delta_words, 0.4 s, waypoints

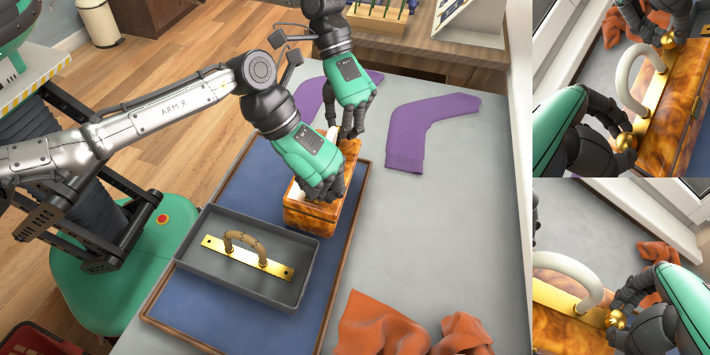R 69 422 319, 0 100 1, 87 1 -49, 17, tips 14 30 124, 23 61 125, 6 62 125, -9 40 58, -21 40 53. L 127 422 462, 1 100 1, -48 0 88, 17, tips 15 -31 124, 24 -62 125, 6 -63 125, -10 -40 60, -21 -40 54. Camera 1270, -2 78 63, 100 3 0

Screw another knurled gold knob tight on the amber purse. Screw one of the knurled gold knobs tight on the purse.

R up 1 away 1 tipnear 1 cw 15 open 2t500499500i501501500m500501500r500500500l500500501 L right 1 up 1 cw 10 open 2t500501500i500498500m500498500r500500501l500500500
